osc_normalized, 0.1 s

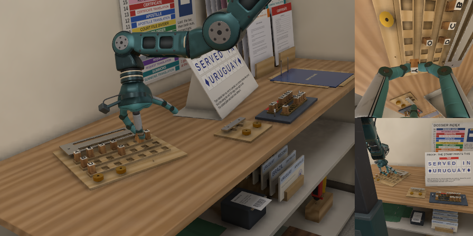R 540 136 88, 14 -23 -96, 62 -74 27, 81, tips 0 -14 153, 15 9 150, -99 57 134. Base. Camera -237 947 519, 59 -74 -34, -80 -60 -8

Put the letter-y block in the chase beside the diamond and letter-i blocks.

[0.006, -0.003, 0.054, 0.000, 0.000, 0.000, 0.11, 0.000, 0.000, 0.000, 0.000, 0.000, 0.000, 0.000, 0.000, 0.000, 0.000, 0.000, 0.000]
